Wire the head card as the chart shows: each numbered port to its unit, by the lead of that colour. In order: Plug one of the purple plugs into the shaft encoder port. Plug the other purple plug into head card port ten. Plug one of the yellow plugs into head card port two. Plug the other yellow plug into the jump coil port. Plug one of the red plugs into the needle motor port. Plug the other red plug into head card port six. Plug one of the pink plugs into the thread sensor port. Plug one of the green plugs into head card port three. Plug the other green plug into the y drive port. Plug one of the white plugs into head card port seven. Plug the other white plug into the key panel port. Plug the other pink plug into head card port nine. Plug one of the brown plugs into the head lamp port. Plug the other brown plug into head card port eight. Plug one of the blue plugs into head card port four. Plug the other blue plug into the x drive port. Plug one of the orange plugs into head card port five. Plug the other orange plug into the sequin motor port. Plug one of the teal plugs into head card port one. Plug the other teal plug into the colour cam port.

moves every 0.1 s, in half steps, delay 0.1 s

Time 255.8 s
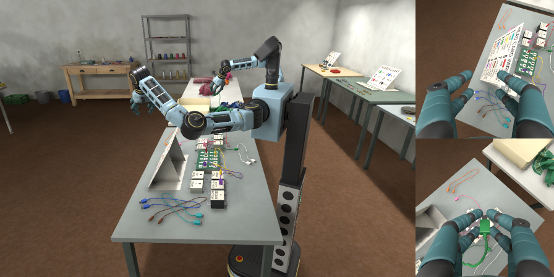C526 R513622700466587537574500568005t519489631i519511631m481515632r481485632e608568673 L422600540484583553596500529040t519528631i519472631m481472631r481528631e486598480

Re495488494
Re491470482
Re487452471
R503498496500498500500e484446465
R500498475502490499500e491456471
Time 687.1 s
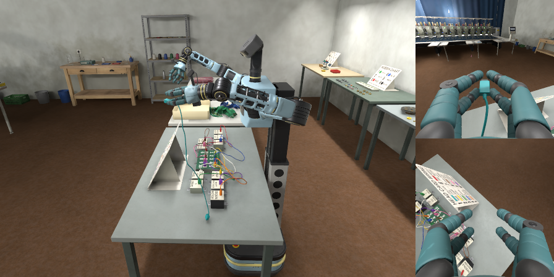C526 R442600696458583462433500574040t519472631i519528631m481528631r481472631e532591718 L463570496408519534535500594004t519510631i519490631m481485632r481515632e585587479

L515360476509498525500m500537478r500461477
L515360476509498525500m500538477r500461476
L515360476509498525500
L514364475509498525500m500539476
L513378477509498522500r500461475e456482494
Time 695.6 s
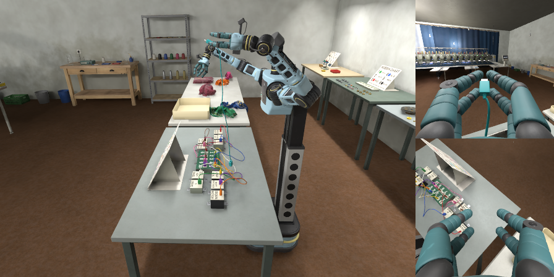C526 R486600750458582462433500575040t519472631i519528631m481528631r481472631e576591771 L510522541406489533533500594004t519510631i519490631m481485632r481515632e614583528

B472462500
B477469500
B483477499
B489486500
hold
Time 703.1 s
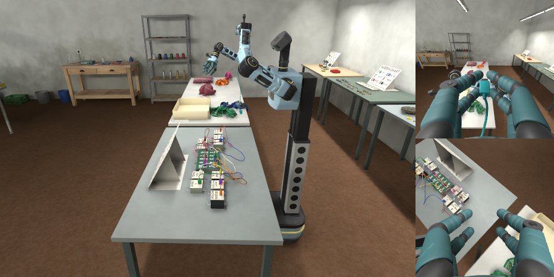C526 R501600769458583462433500575040t519472631i519528631m481528631r481472631e592591790 L563522726505509599600500495004t519510631i519490631m481485632r481515632e559565611

hold
hold
hold
hold
hold
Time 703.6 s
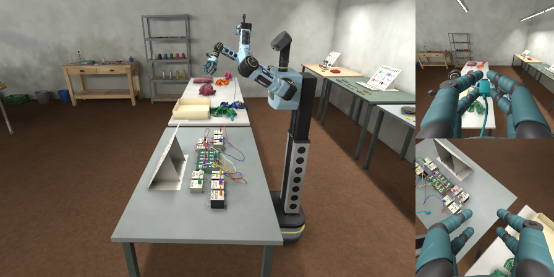C526 R501600769458583462433500575040t519472631i519528631m481528631r481472631e592591790 L563522726505509599600500495004t519510631i519490631m481485632r481515632e559565611

hold
hold
hold
hold
hold
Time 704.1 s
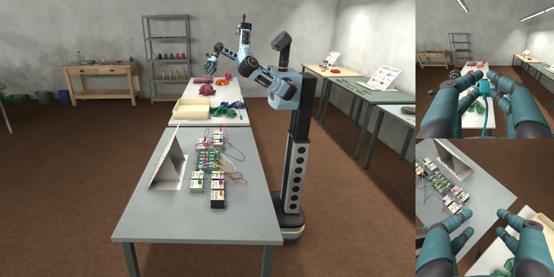C526 R501600769458583462433500575040t519472631i519528631m481528631r481472631e592591790 L563522726505509599600500495004t519510631i519490631m481485632r481515632e559565611

hold
hold
hold
hold
hold
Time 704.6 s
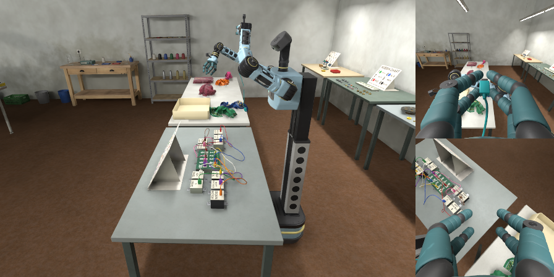C526 R501600769458583462433500575040t519472631i519528631m481528631r481472631e592591790 L563522726505509599600500495004t519510631i519490631m481485632r481515632e559565611

hold
hold
hold
hold
hold
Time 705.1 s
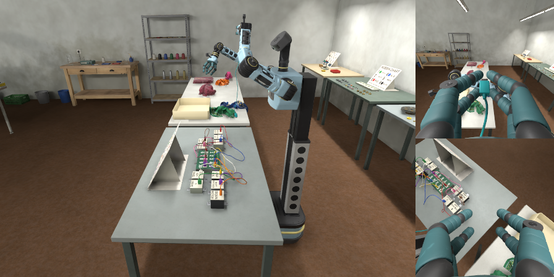C526 R501600769458583462433500575040t519472631i519528631m481528631r481472631e592591790 L563522726505509599600500495004t519510631i519490631m481485632r481515632e559565611

hold
hold
hold
hold
hold
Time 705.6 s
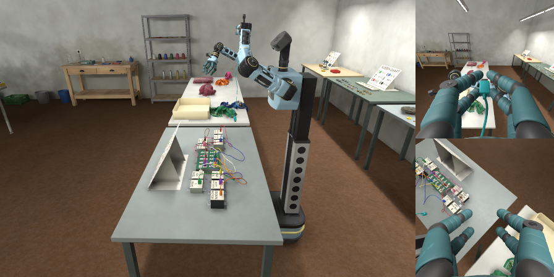C526 R501600769458583462433500575040t519472631i519528631m481528631r481472631e592591790 L563522726505509599600500495004t519510631i519490631m481485632r481515632e559565611

hold
hold
hold
hold
hold
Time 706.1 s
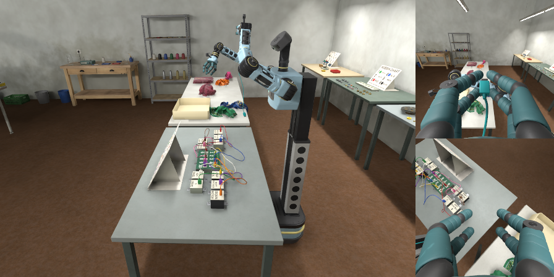C526 R501600769458583462433500575040t519472631i519528631m481528631r481472631e592591790 L563522726505509599600500495004t519510631i519490631m481485632r481515632e559565611

hold
hold
hold
hold
hold
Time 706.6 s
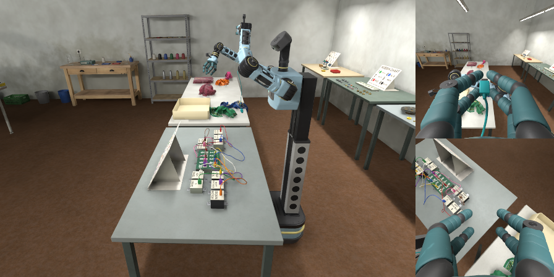C526 R501600769458583462433500575040t519472631i519528631m481528631r481472631e592591790 L563522726505509599600500495004t519510631i519490631m481485632r481515632e559565611

hold
hold
hold
hold
hold
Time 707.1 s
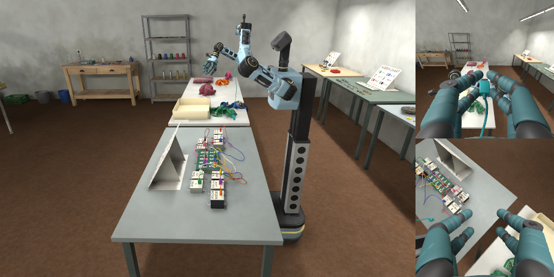C526 R501600769458583462433500575040t519472631i519528631m481528631r481472631e592591790 L563522726505509599600500495004t519510631i519490631m481485632r481515632e559565611

hold
hold
hold
hold
hold
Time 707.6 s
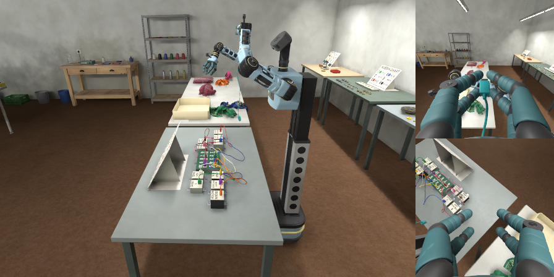C526 R501600769458583462433500575040t519472631i519528631m481528631r481472631e592591790 L563522726505509599600500495004t519510631i519490631m481485632r481515632e559565611

hold
hold
hold
hold
hold
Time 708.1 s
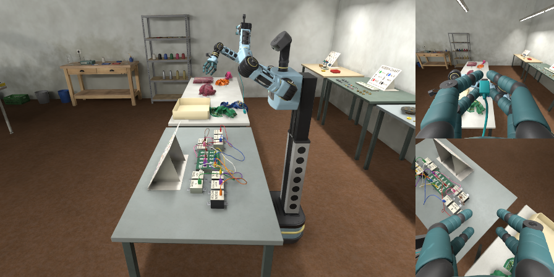C526 R501600769458583462433500575040t519472631i519528631m481528631r481472631e592591790 L563522726505509599600500495004t519510631i519490631m481485632r481515632e559565611

hold
hold
hold
hold
hold
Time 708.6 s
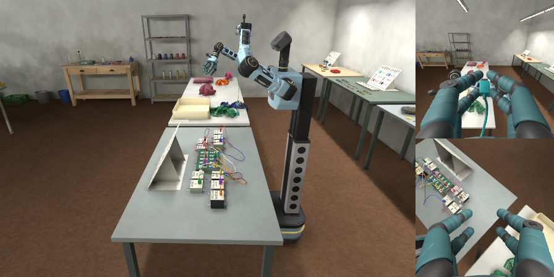C526 R501600769458583462433500575040t519472631i519528631m481528631r481472631e592591790 L563522726505509599600500495004t519510631i519490631m481485632r481515632e559565611

hold
hold
hold
hold
hold
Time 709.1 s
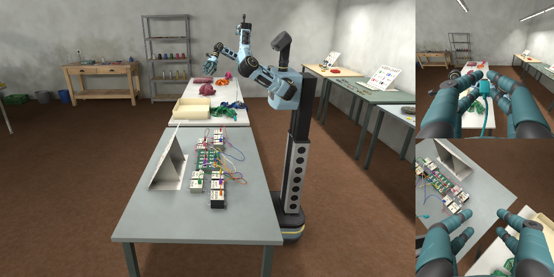C526 R501600769458583462433500575040t519472631i519528631m481528631r481472631e592591790 L563522726505509599600500495004t519510631i519490631m481485632r481515632e559565611

hold
hold
hold
hold
hold
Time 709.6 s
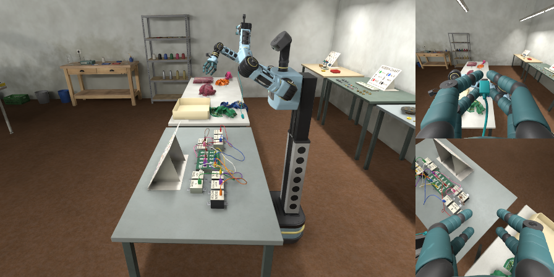C526 R501600769458583462433500575040t519472631i519528631m481528631r481472631e592591790 L563522726505509599600500495004t519510631i519490631m481485632r481515632e559565611

hold
hold
hold
hold
hold
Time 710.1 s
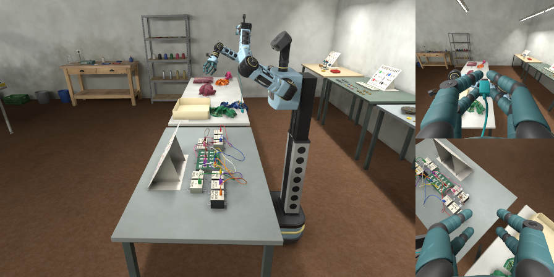C526 R501600769458583462433500575040t519472631i519528631m481528631r481472631e592591790 L563522726505509599600500495004t519510631i519490631m481485632r481515632e559565611

hold
hold
hold
hold
hold
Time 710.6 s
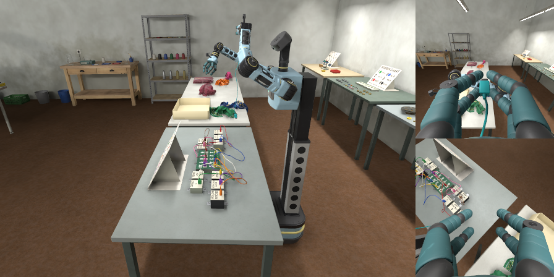C526 R501600769458583462433500575040t519472631i519528631m481528631r481472631e592591790 L563522726505509599600500495004t519510631i519490631m481485632r481515632e559565611

hold
hold
hold
hold
hold
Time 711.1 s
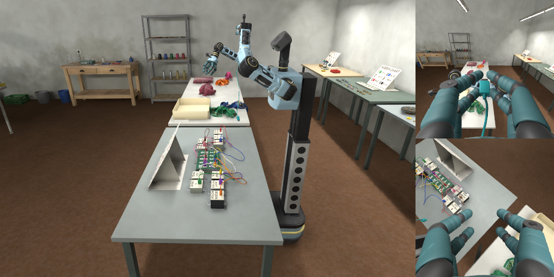C526 R501600769458583462433500575040t519472631i519528631m481528631r481472631e592591790 L563522726505509599600500495004t519510631i519490631m481485632r481515632e559565611

hold
hold
hold
hold
hold
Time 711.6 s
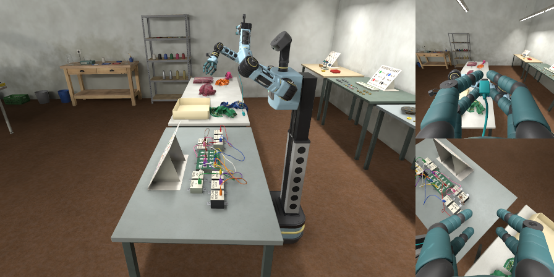C526 R501600769458583462433500575040t519472631i519528631m481528631r481472631e592591790 L563522726505509599600500495004t519510631i519490631m481485632r481515632e559565611

hold
hold
hold
hold
hold
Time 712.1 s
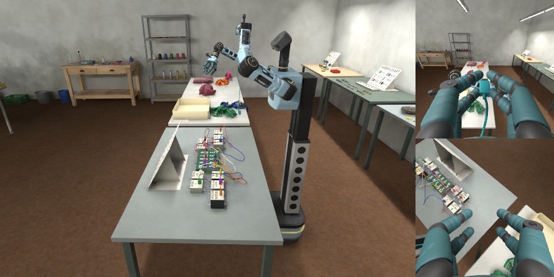C526 R501600769458583462433500575040t519472631i519528631m481528631r481472631e592591790 L563522726505509599600500495004t519510631i519490631m481485632r481515632e559565611

hold
hold
hold
hold
hold
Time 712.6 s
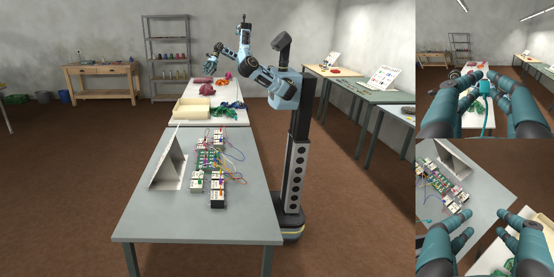C526 R501600769458583462433500575040t519472631i519528631m481528631r481472631e592591790 L563522726505509599600500495004t519510631i519490631m481485632r481515632e559565611

hold
hold
hold
hold
hold
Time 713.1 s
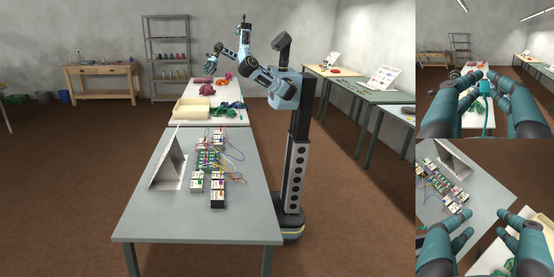C526 R501600769458583462433500575040t519472631i519528631m481528631r481472631e592591790 L563522726505509599600500495004t519510631i519490631m481485632r481515632e559565611

hold
hold
hold
hold
hold
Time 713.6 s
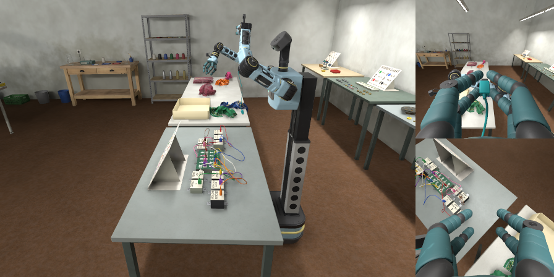C526 R501600769458583462433500575040t519472631i519528631m481528631r481472631e592591790 L563522726505509599600500495004t519510631i519490631m481485632r481515632e559565611

hold
hold
hold
hold
hold
